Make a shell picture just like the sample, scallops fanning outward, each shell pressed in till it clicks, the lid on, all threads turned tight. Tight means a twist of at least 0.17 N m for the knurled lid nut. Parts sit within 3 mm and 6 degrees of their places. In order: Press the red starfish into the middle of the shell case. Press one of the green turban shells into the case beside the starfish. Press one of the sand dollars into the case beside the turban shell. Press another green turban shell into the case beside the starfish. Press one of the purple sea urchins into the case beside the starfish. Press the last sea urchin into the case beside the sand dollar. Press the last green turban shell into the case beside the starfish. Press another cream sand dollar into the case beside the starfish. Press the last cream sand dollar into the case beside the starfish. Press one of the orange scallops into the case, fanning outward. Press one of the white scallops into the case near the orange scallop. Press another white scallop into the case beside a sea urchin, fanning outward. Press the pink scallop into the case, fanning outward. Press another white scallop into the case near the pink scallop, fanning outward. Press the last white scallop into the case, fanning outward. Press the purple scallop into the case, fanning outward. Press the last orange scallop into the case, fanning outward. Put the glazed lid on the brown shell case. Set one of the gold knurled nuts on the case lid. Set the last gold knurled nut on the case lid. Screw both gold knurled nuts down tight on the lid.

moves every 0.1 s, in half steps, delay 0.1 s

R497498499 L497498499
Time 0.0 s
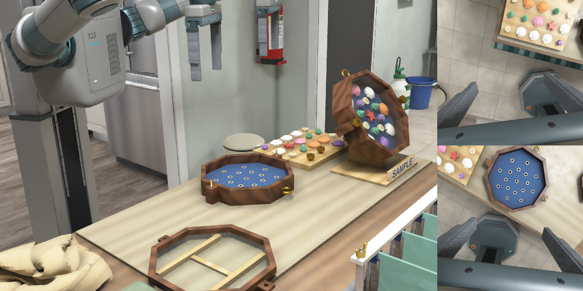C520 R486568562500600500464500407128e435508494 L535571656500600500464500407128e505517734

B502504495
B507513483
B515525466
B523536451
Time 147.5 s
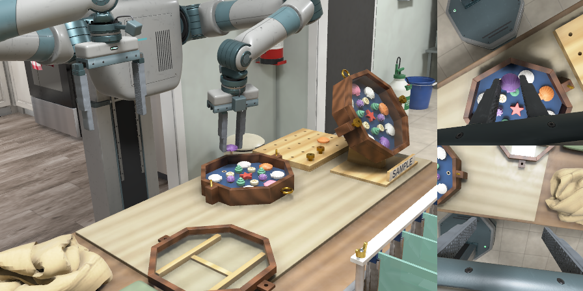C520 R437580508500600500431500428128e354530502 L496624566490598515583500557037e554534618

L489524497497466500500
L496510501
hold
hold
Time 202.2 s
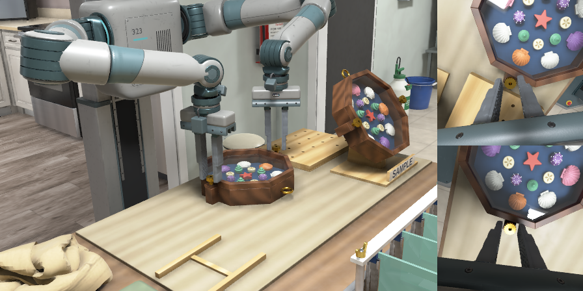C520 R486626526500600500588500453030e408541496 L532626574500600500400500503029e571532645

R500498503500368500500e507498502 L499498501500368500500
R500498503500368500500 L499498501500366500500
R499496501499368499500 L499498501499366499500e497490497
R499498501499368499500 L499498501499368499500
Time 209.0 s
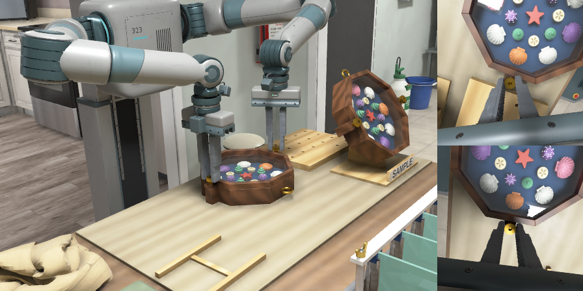C520 R486626526500600500576500435032e408541496 L532626574500600500403500524026e571533645

hold
L500498503500500500500
R500498503500476500500 L500500503500480500500
R500498503500434500500 L500500503500446500500e499498499
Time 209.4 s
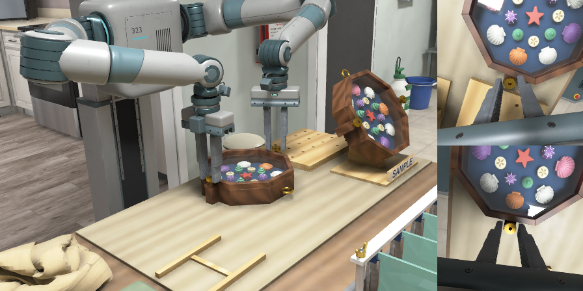C520 R486626526500600500576500436030e408541496 L531626574500600500403500524029e571533645

R500498503500396500500e504496501 L500498503500414500500
R500498503500376500500 L499498501500396500500
R500496503499370499500 L499496501500390500500e496496493
R500498503500368500500 L499498501500390500500
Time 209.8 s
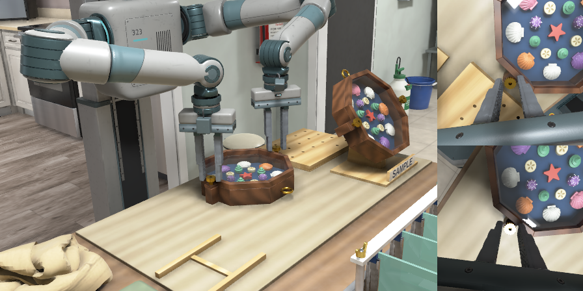C520 R486626526500600500600500498030e409540496 L532626574500600500405500468029e571532645

R499498501500366500500 L499498501500390500500
R499500501500366500500 L499500501500390500500e499492499
R499498501500366500500 L499498501499388501500
R499498501499366499500e500498500 L499496501500388500500
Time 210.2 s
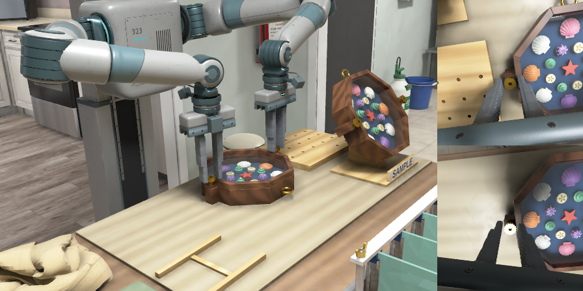C520 R486626526500600500572500569030e409541496 L532626574500600500444500417029e570530644

R499496501500366500500 L500498503500388500500
R500498503500366500500 L500498503500390500500
R500498503500368500500 L500498503499390499500
R500498503500368500500e503500500 L500498503500390500500e497492497
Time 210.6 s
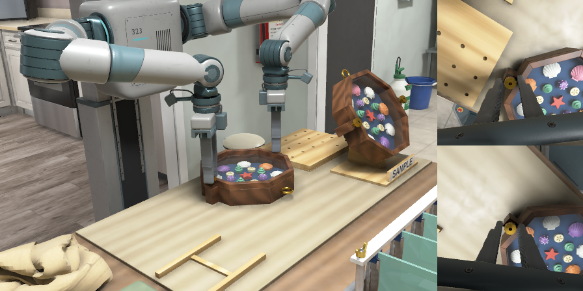C520 R486626526500600500502500600030e409540496 L532626574500600500507500400029e570529644

R499498501500368500500 L499498501500390500500
R499498501500366500500 L499498501500388500500
R499498501500366500500 L499498501499388499500
R499498501500366500500e503498500 L500498503499388499500e497492497
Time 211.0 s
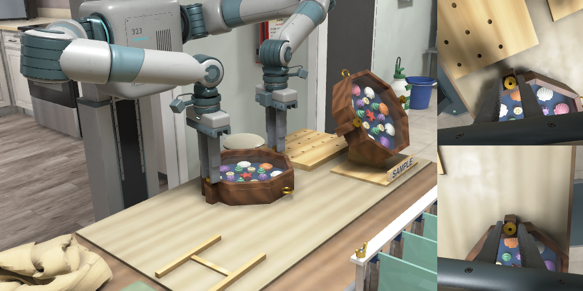C520 R486626526500600500431500572030e409540496 L532626574500600500566500425029e570528643

R500498503500368500500 L500498503500390500500
R500498503499368499500 L500498503499390501500
R500498503500366500500 L499498501500390500500e497492497
R499498501500366500500 L499498501500390500500
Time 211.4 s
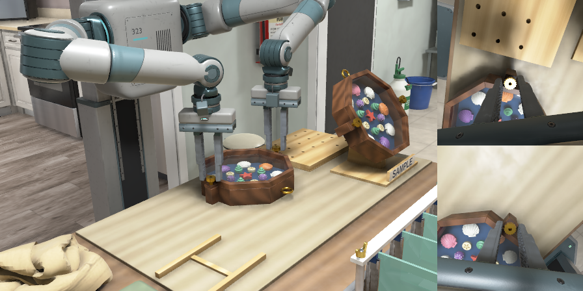C520 R486626526500600500400500502030e408540496 L532626574500600500598500481029e569526643

R499498501500366500500e507500502 L499498501500390500500
R499498501500368500500 L499498501499388499500
R500496503499390499500 L500498503499408499500
R500498503499432499500 L500498503500444500500
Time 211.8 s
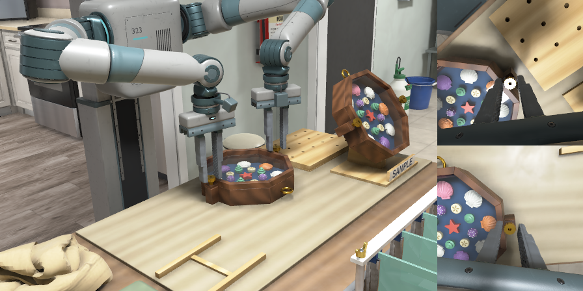C520 R486626526500600500426500433030e408540496 L531626574500600500590500543029e569524643

L500498503500476500500
R499498501499492501500
R499498501499498501480 L499498501500498500481
hold
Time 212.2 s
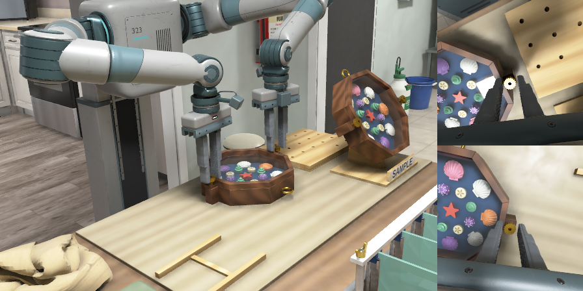C520 R486626526500600500436500423027e409540496 L532626574500600500585500552021e569524643

hold
R499498501500502500500
R499498501500524500500 L500498503500526500500
R499498501500564500500e504498501 L500500503500568500500e500506500
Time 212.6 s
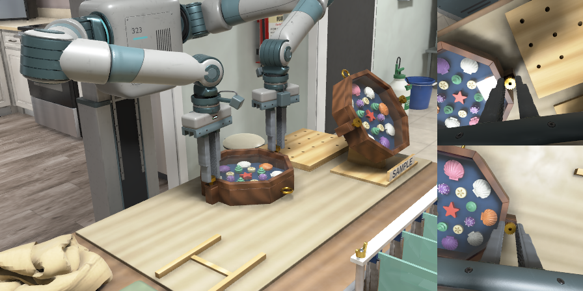C520 R486626526500600500434500425022e409540496 L532626574500600500587500550020e569524643

R499498501500602500500 L500500503500608500500
R499498501500624500500 L500500503500630500500
R499498501500630500500e503502500 L500500503500636500500
R499498501500630500500 L500500503500638500500
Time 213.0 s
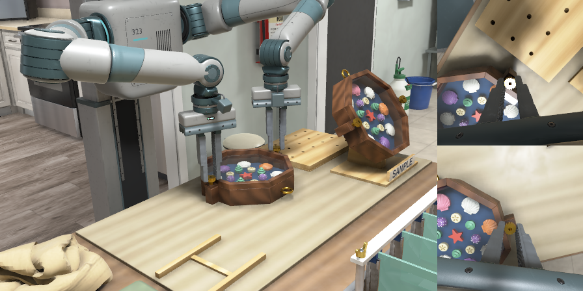C520 R486626526500600500402500481022e409540496 L532626574500600500599500484020e569526643

R499498501500630500500 L500500503500638500500e503514500
R499498501500630500500e504498501 L500500503500638500500
R499498501500632500500 L500500503500638500500
R499498501500632500500 L499500501500638500500
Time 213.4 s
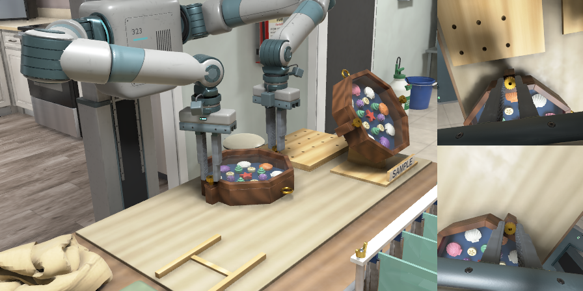C520 R486626526500600500411500546022e409540496 L532626574500600500564500423020e570527644

R499498501500632500500 L500500503500638500500e504514501
R499498501500630500500 L499500501500638500500
R499498501500630500500 L500500503500638500500
R499498501500630500500e503502500 L500500503500638500500e501512499
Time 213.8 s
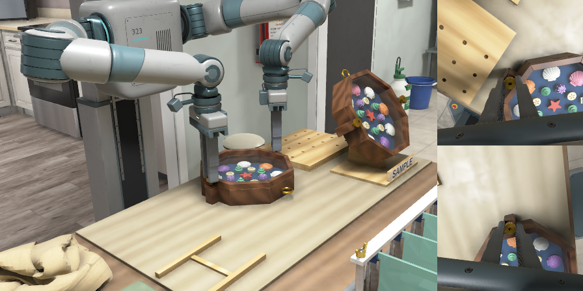C520 R486626526500600500477500597022e409540496 L532626574500600500479500402020e570530644

R499498501500632500500 L500500503500626500500
R499498501500632500500 L500500503500606500500
R499498501500620500500 L500500503500586500500
R499498501500602500500e500500500 L500498503500576500500
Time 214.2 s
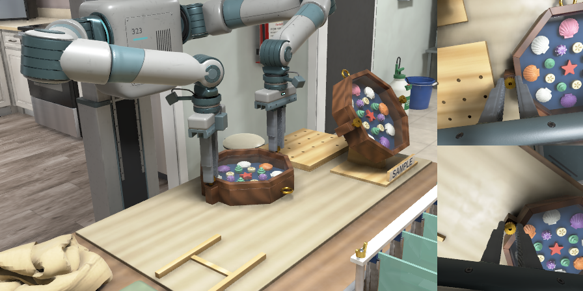C520 R486626526500600500551500586022e409541496 L532626574500600500423500436020e571531645

R499498501500584500500 L500498503500560500500
R499498501500574500500
R499498501499560499500 L500498503500516500500
R499498501499538499500
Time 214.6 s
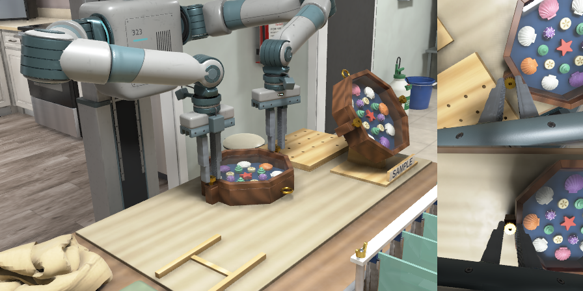C520 R486626526500600500583500555022e409540496 L532626574500600500409500458020e571532645

hold
R499498501500506500500
hold
hold
L500498503500510500500e497496494
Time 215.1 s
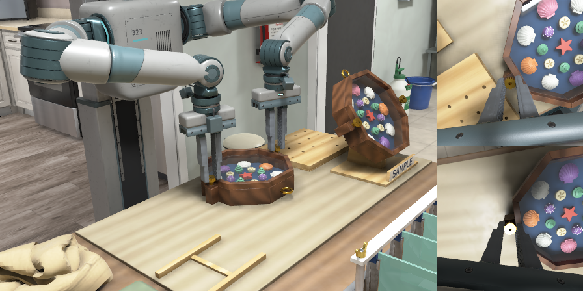C520 R486626526500600500587500549022e409540496 L532626574500600500409500459020e571532645

L500498503500516500500
L500498503500516500500
hold
hold
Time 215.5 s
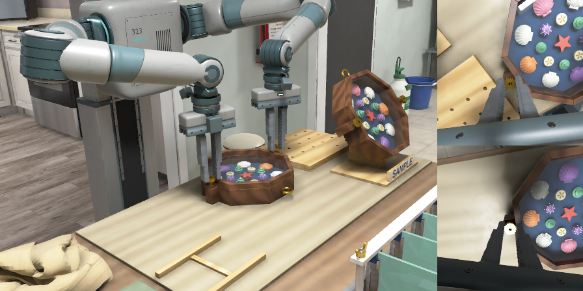C520 R486626526500600500587500549022e408540496 L532626574500600500406500465020e571531645

hold
R499498501500500500512 L500498503501504499514
hold
hold
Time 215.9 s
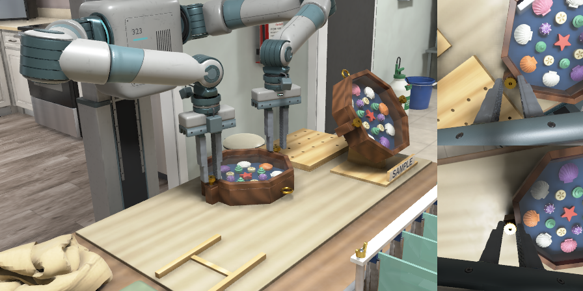C520 R486626526500600500587500549034e408540496 L532626574500600500406500466034e571531644

L499498501
R500496503 L499496501
R500488503 L499488501
R500474503 L499474501
R499448501 L499448504
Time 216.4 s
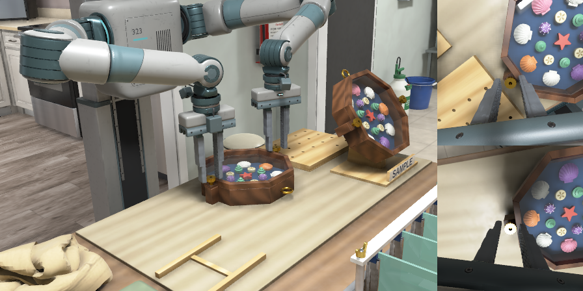C520 R486626526500600500587500549034e408540496 L532625574500600501406500467034e571531644

R493422501500500500526 L500424508497500500526
R477396497 L504400524
R456386492e450440500 L510386545500500500500e507436557
R430390482 L518390574e513438579
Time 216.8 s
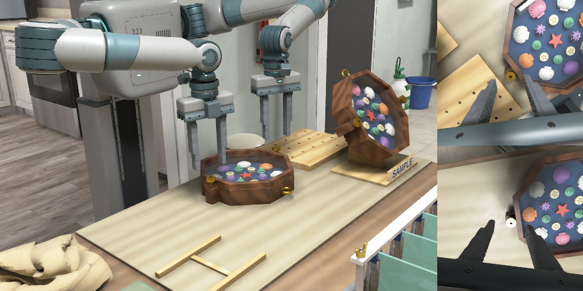C520 R484612526500600500587499549060e403532496 L532612576500600499406500467060e571522650

R409406474 L522406595e517448598
R401430473 L525430601e518466605
R407448476 L524450594
R428466480 L517468572
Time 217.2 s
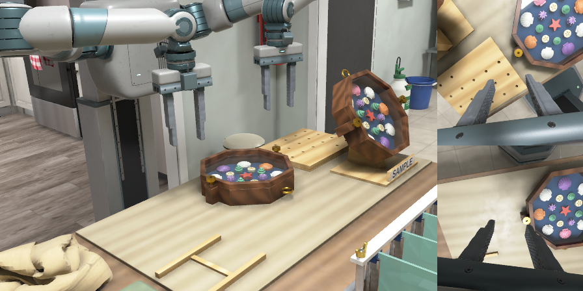C520 R470597521501600500587499549060e386526496 L536597591500600500406500467060e574514668

R452478488 L512480550
R475490494 L507488527
hold
R497498500
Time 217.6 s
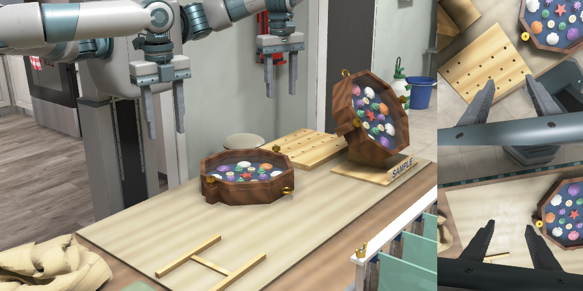C520 R462593519501600500587499549060e379526497 L538593599500600500406500467060e575514674

hold
R499498501
hold
hold
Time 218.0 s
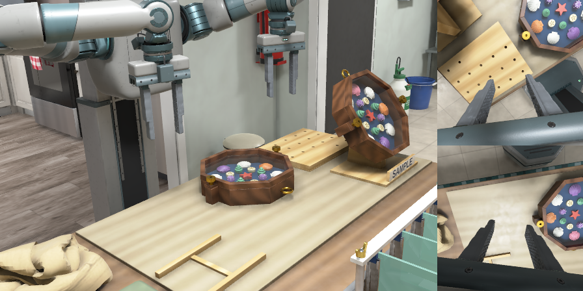C520 R461593519500600500587500549060e379526497 L538593599500600500406500467060e575514674

hold
hold
hold
hold
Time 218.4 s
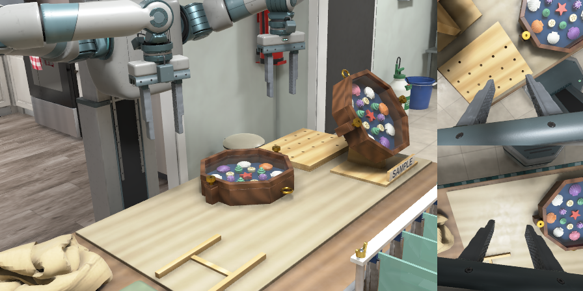C520 R461593519500600500587500549060e379526497 L538593599500600500406500467060e575514674

hold
hold
hold
hold
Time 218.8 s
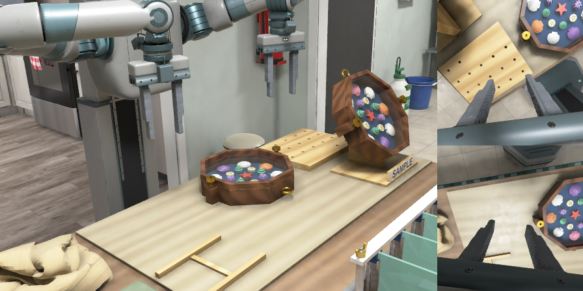C520 R461593519500600500587500549060e379526497 L538593599500600500406500467060e575514674

done
